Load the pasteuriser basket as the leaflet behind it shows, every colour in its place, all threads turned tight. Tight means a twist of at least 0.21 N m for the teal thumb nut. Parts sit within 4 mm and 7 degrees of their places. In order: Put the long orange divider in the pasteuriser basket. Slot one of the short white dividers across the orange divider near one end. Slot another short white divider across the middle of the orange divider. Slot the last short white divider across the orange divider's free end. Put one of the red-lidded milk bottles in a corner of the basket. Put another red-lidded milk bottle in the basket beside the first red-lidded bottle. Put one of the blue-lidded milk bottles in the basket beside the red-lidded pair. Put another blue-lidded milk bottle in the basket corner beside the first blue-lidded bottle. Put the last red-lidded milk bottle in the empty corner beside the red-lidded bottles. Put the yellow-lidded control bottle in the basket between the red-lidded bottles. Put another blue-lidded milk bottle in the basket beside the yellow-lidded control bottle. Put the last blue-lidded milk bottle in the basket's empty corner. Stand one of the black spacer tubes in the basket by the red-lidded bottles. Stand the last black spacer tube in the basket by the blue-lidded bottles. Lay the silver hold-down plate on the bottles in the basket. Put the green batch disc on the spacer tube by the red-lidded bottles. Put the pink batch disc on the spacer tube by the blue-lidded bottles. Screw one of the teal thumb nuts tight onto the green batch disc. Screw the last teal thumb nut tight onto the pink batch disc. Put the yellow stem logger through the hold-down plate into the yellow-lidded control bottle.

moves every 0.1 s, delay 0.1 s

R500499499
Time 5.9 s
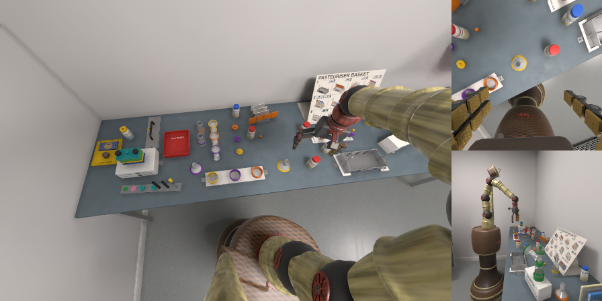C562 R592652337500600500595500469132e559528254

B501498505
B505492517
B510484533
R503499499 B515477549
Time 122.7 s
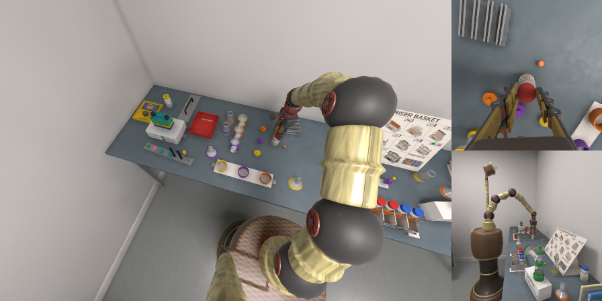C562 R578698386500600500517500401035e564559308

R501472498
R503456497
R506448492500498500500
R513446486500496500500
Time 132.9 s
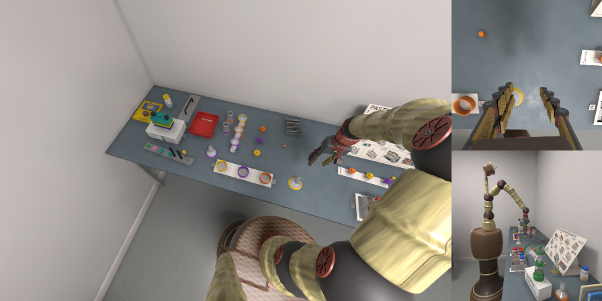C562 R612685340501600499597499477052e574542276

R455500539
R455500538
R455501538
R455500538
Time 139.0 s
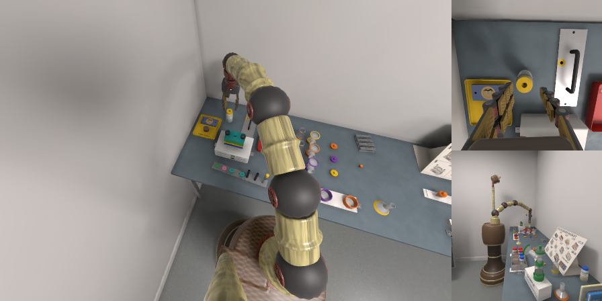C562 R510688428500600500597500477052e533584329

hold
hold
hold
hold
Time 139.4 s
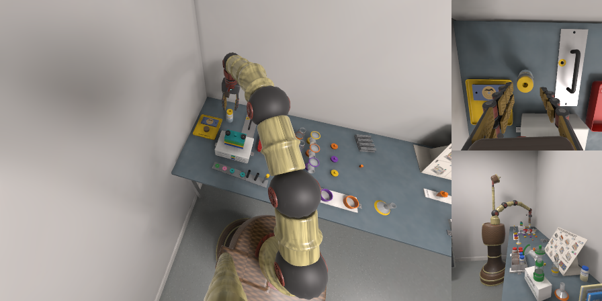C562 R509688429500600500597500477052e531584330

R499502501
R500503504
R501503503
hold
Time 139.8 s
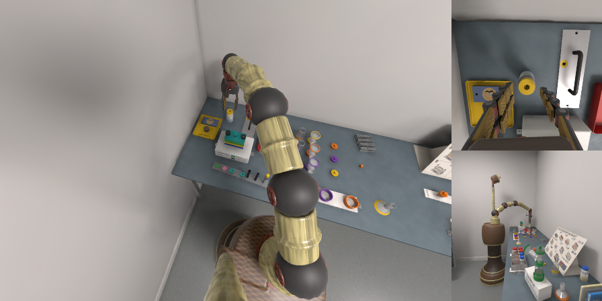C562 R509690430500600500597500477052e531586331

hold
hold
hold
hold
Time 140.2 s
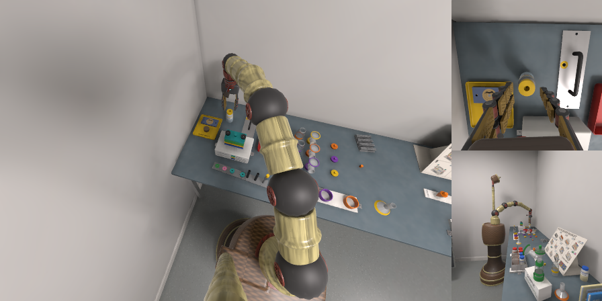C562 R509690430500600500597500477052e531587331

R501507498
R501515498500500500479
R501520497
R500516499
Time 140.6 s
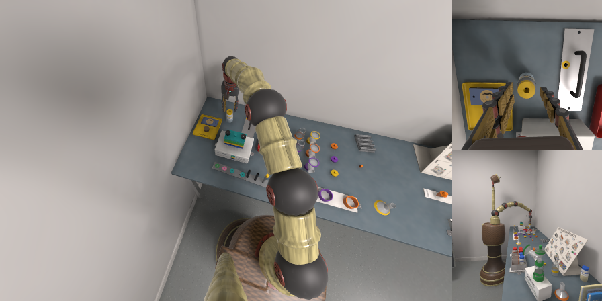C562 R509694430500600500597500477052e531588332

R500508498
hold
R501497498
hold
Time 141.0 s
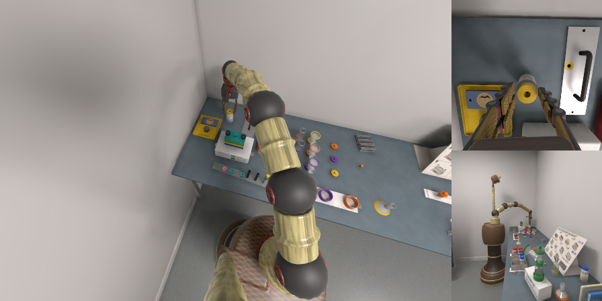C562 R509698430500600500597500477041e531591333

hold
hold
R501486498
R501471498500500500495
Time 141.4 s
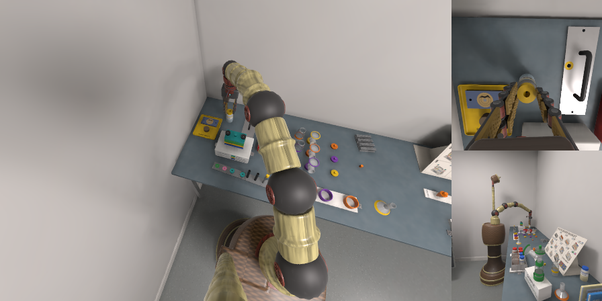C562 R509698430500600500597500477035e531591333

R500452498
R499443495500498500500
R498439491500495500500
R496440487500491500500
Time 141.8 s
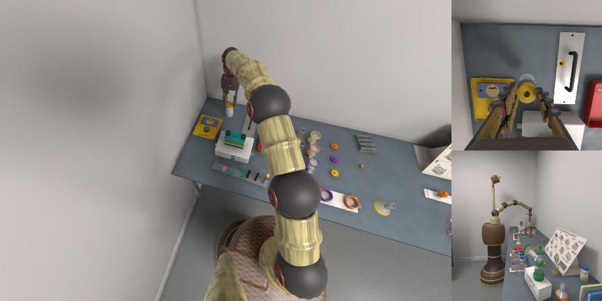C562 R508680429500600500598500479035e531583329

R493445481500486500500
R491452475499483500500
R491462471499481500500
R490469471500480500500
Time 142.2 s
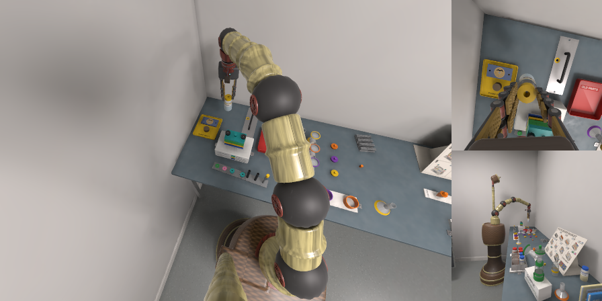C562 R505657420500600500600500503035e531566319

R490476471500479500500
R490480472499479500500
R491486471499480500500
R490490471499480500500
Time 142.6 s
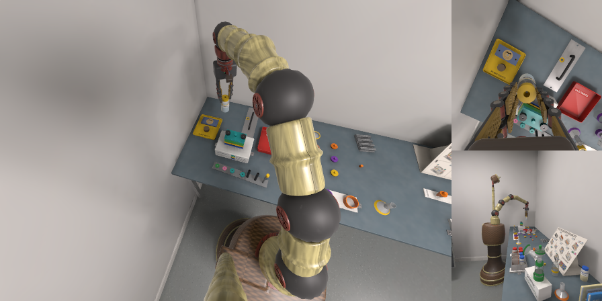C562 R501650411500600500596500528035e531559312

R490492471500480500500
R490494472500480500500
R491497471500480500500
R491498471499480500500
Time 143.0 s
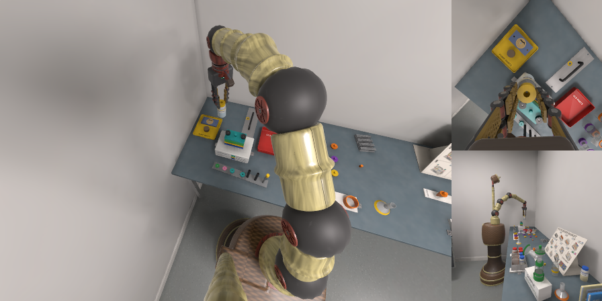C562 R496649399500600500584500554035e530552303

R491498471499480500500
R490498471499479500500
R490498472500479500500
R490497472500480500500
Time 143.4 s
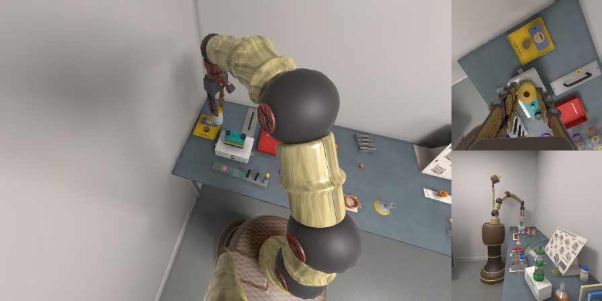C562 R492649388500600500564500576035e530547295

R490498471500480500500
R491498471500480500500
R491498471499480500500
R491497472499480500500
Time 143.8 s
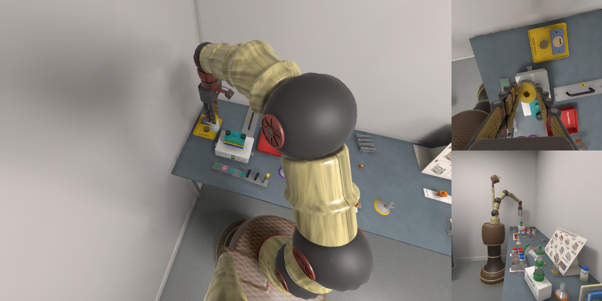C562 R488649377501600501540499592035e529543288

R490498472499480500500
R490498472500480500500
R490498471500480501500
R490497471500480501500
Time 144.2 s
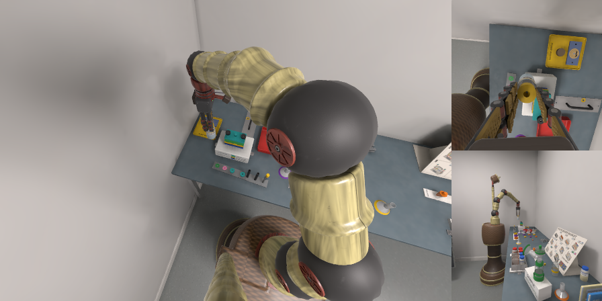C562 R484649366501600500512499599035e530539281

R491497471499480500500
R491498471499479500500
R490500472499479500500
R490503473500481500500
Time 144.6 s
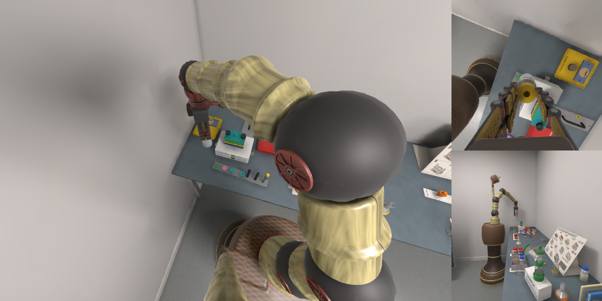C562 R479649355500600500483500599035e530537274

R492516477500484500500
R495527482500488500500
R498530490499493500500
R500522496
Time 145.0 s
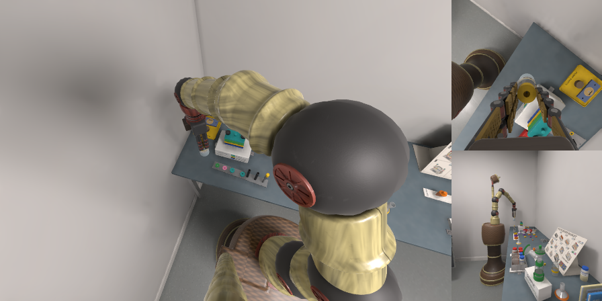C562 R476657348501600500463500593035e529537271

R501510498500500501500
R501501498
hold
hold
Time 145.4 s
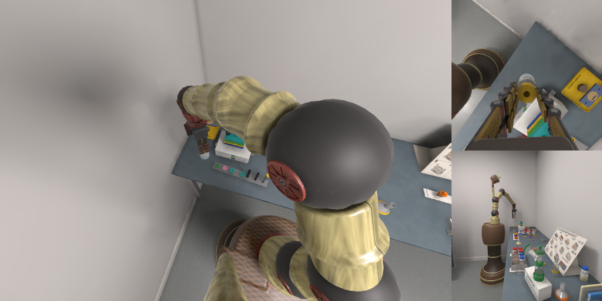C562 R476662347500600500462500592035e528538272

hold
B500498500
B500495500
B500491500
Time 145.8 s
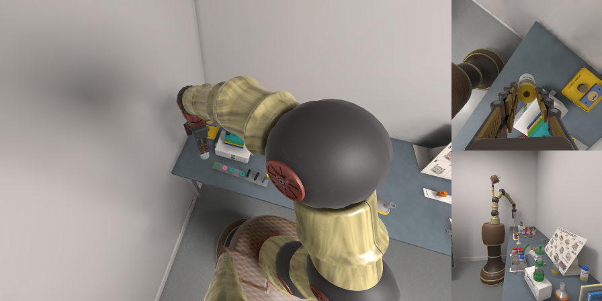C562 R476662347500600500462500593035e528538272

B500487500
B500482500
B500478500
B500474500
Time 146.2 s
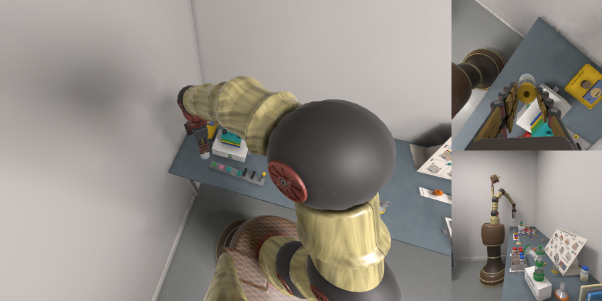C562 R477661347500600500462500593035e529538272

B500471500
B500467500
B500463500
B500460500
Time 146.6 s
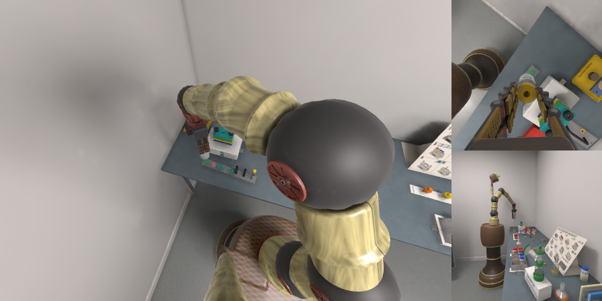C562 R477662347500600500462500593035e527538273

B500456500
B501453500
B501449500
B500447500
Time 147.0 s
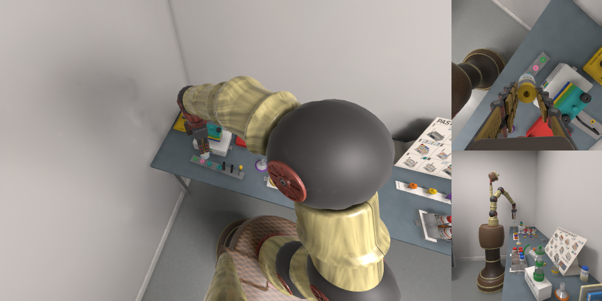C562 R477662347500600500462500593035e526538273

B500443501
B500441501
B500438500
B500435500
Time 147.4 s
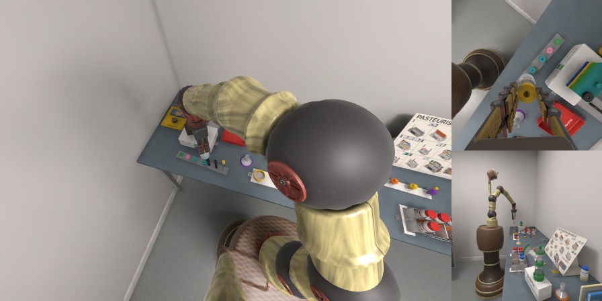C562 R476662347500600500462500593035e525538273

B500432500
B500431500
B500429500
B501427500
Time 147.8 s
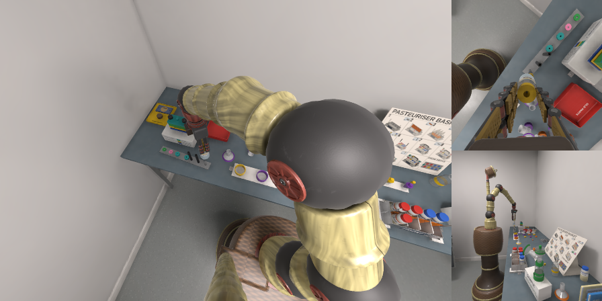C562 R476662347500600500462500593035e528538272

B500425500
B500423500
B500422500
B501421500
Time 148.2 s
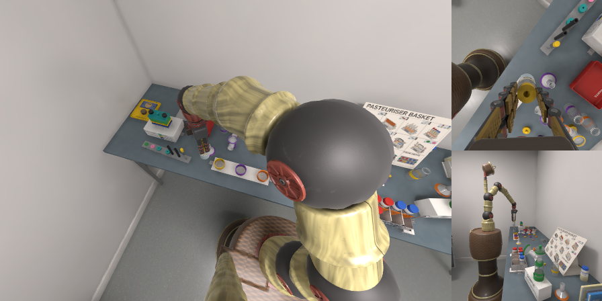C562 R476662347500600500462500593035e525538273

B500420500
B500420501
B500419501
B501419500
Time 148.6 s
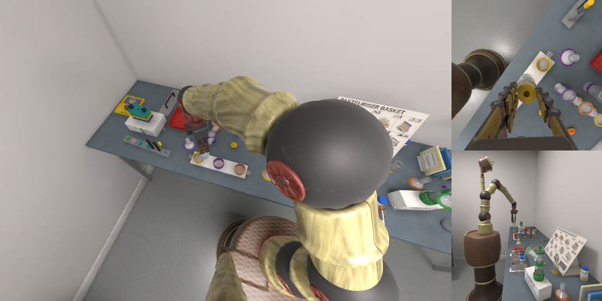C562 R476662347500600500462500593035e524538274

B500419500
B500419500
B500419500
B500419500
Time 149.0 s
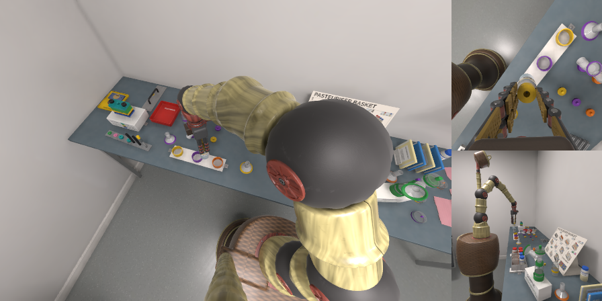C562 R476662347500600500462500593035e524538274

B500420500
B500421500
B501423500
B501424501
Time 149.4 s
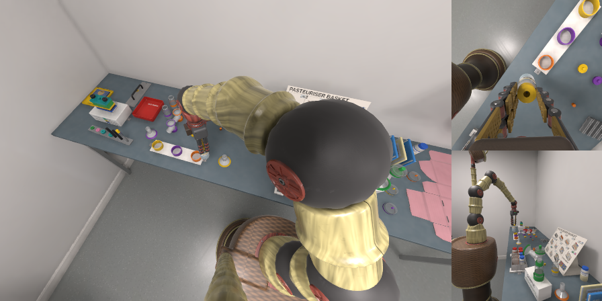C562 R476662347500600500462500593035e524538274

B500425501
B500427500
B500429500
B500431500
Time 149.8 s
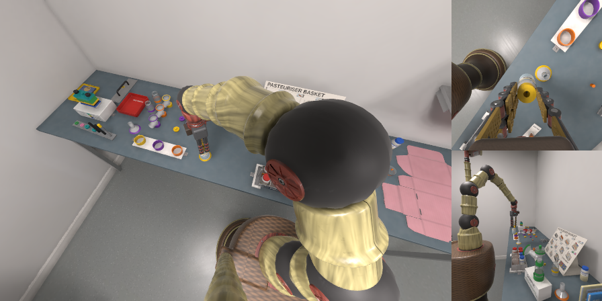C562 R476662347500600500462500593035e524538274

B500433500
B500436500
B500438500
B500441500
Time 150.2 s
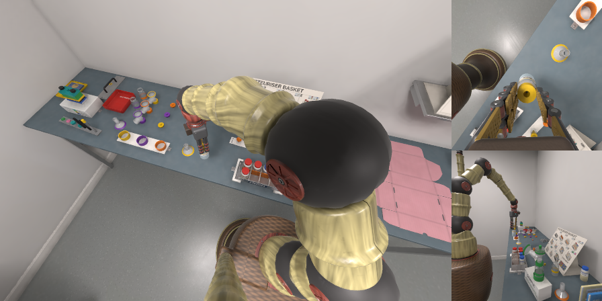C562 R476662347500600500462500593035e524538274

B500444500
B500447501
B500450501
B501453500
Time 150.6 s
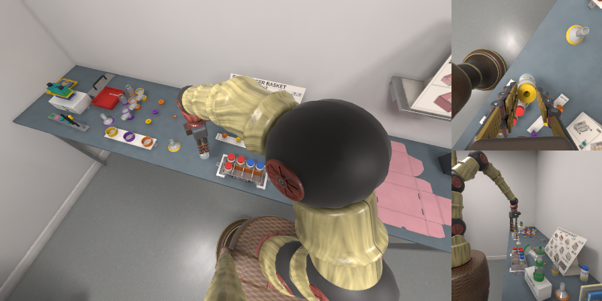C562 R476662347500600500462500593035e525538274

B501457500
B500460500
B500464500
B500467500
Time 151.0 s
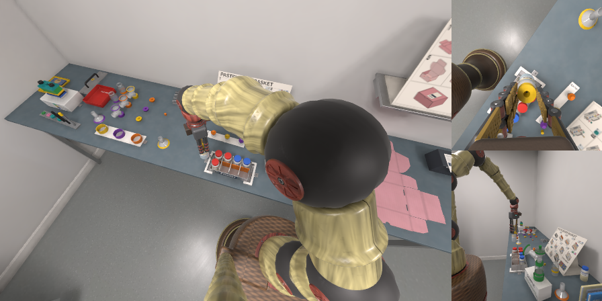C562 R476662347500600500462500593035e525538273

B500471500
B500475500
B500479500
B500483500
